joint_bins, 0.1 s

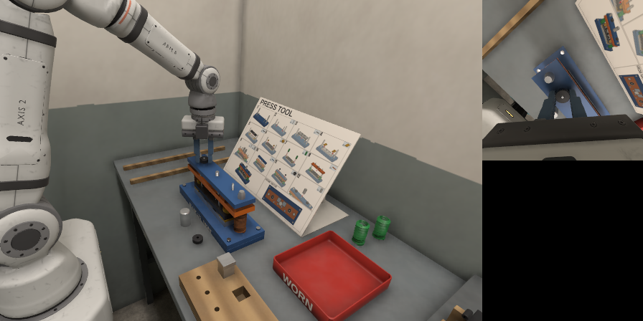R joints -17 11 114 0 55 137, 480 127 143, 0 0 -100, 86 -51 0, 25. Torso joints 410. Base. Camera 187 -529 490, 48 76 -44, 85 -52 4

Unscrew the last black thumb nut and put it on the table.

128 128 128 128 128 86 0 128 128 128 128
